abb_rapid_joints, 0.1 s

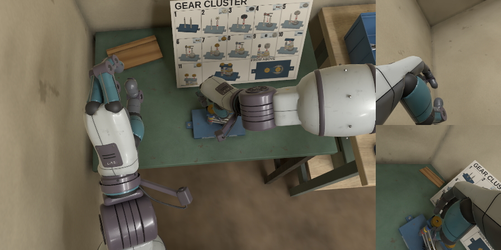R joints 95 33 -108 105 44 -55 73, 689 -1 995, 3 1 -100, 95 30 3, 32, tips 21 32 153, 34 84 154, 9 84 154. L joints 23 15 -2 135 1 -34 34, 644 195 1386, 95 -28 -15, -22 -23 -95, 14, tips 24 -34 133, 26 -83 135, 9 -54 93. Torso joints 569. Camera 369 153 1849, 32 -8 -95, -26 -97 -1
T_ROB_R: MoveAbsJ [94.8,33.5,-108.1,104.9,44.3,-54.5,73.4], vmax, fine, tool0;
T_ROB_R: g_MoveTo 31.5;
T_ROB_R: Set_thumb [21.0,31.9,152.8];
T_ROB_R: Set_index [33.8,83.5,154.2];
T_ROB_R: Set_middle [8.7,84.0,154.3];
T_ROB_L: MoveAbsJ [23.0,14.9,-1.8,135.1,0.6,-33.6,34.4], vmax, fine, tool0;
T_ROB_L: g_MoveTo 14.2;
T_ROB_L: Set_thumb [24.4,-34.1,132.9];
T_ROB_L: Set_index [25.6,-83.1,134.7];
T_ROB_L: Set_middle [8.6,-54.3,92.8];
Set_torso [568.7];

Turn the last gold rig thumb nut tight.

T_ROB_R: g_MoveTo 29.2;
T_ROB_R: Set_thumb [21.0,33.9,152.8];
T_ROB_R: Set_index [33.8,82.5,154.2];
T_ROB_R: Set_middle [8.7,82.0,154.3];
T_ROB_L: g_MoveTo 14.1;
T_ROB_L: Set_thumb [24.3,-34.1,132.9];
T_ROB_L: Set_index [25.5,-82.3,134.6];
T_ROB_L: Set_middle [8.6,-54.4,92.9];
